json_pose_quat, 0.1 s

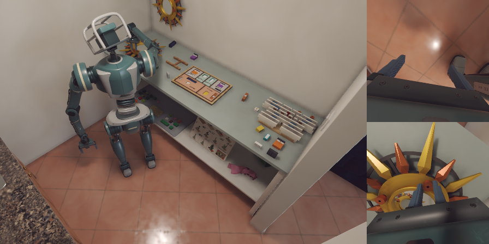R 609 -250 876, 3 0 -100, 46 89 2, 25. L 96 375 295, -1 1 -100, 0 -100 -1, 110. Base. Camera -1249 126 1996, 59 -29 -75, -40 -91 4
{"right": {"position": [0.609, -0.250, 0.876], "rotation": [0.016, 0.235, 0.972, 0.005], "gripper": 0.025}, "left": {"position": [0.096, 0.375, 0.295], "rotation": [0.006, -1.000, -0.001, 0.004], "gripper": 0.110}, "base": [0.000, 0.000, 0.000]}

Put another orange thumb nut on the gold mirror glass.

{"right": {"position": [0.608, -0.250, 0.875], "rotation": [0.010, 0.478, 0.878, 0.004], "gripper": 0.015}}
